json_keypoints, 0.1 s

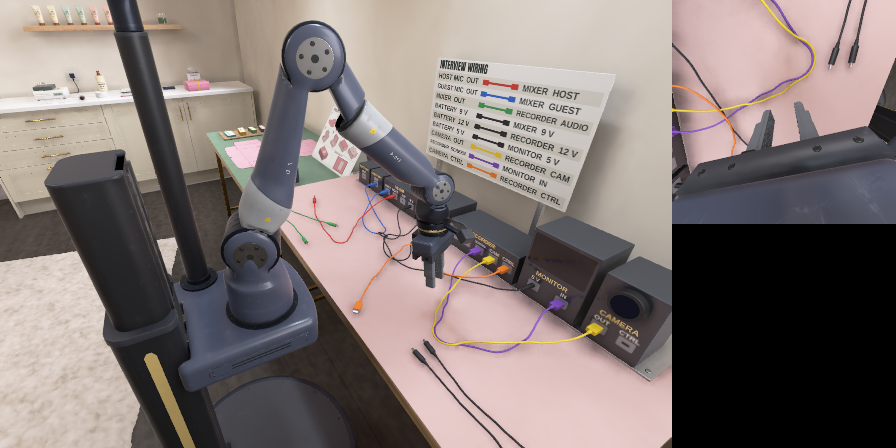R 430 -153 924, 7 -15 -99, -92 -40 0, 32. Base. Camera -43 -600 1429, 38 77 -51, 89 -45 -1
{"arm": {"points": [421.3, -134.8, 1041.9, 453.4, -143.0, 923.7, 405.9, -163.7, 923.6]}, "base": [0.0, 0.0, 0.000]}

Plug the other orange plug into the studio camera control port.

{"arm": {"points": [402.0, -115.8, 1034.5, 431.1, -134.5, 916.7, 379.9, -141.9, 916.6]}, "base": [0.0, 0.2, 0.000]}
